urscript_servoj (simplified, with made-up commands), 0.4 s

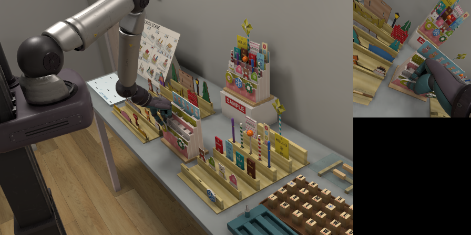R joints -26 79 19 103 41 -52 -21, 430 270 104, 5 0 -100, 100 6 5, 0, tips 15 36 124, 17 51 125, 6 44 65, -10 42 58, -22 41 53. Torso joints 959. Base. Camera 81 -1037 917, 25 82 -51, 92 -36 -13
servoj([-0.4567, 1.3737, 0.3349, 1.7995, 0.7199, -0.9040, -0.3592])
rq_move(255)
set_thumb([0.015, 0.036, 0.124])
set_index([0.017, 0.051, 0.125])
set_middle([0.006, 0.044, 0.065])
set_ring([-0.010, 0.042, 0.058])
set_little([-0.022, 0.041, 0.053])
set_torso([0.959])
set_base([0.000, 0.000, 0.0000])

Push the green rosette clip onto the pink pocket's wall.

servoj([-0.4597, 1.3911, 0.3322, 1.7944, 0.7029, -0.9214, -0.3414])
rq_move(254)
set_thumb([0.016, 0.041, 0.123])
set_index([0.017, 0.049, 0.124])
set_ring([-0.011, 0.042, 0.058])
set_little([-0.021, 0.041, 0.053])
